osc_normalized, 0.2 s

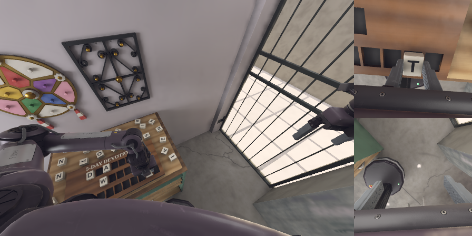R 403 -419 379, 0 0 -100, 0 -100 0, 110. L 290 192 64, 0 0 -100, 58 -81 0, 33. Base. Camera 131 11 725, 64 10 -76, 16 -99 0

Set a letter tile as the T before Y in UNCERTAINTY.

[0.000, 0.000, 0.000, 0.000, 0.000, 0.000, -1.00, 0.001, 0.000, -0.043, -0.006, 0.000, 0.001, 0.58, 0.000, 0.000, 0.000]
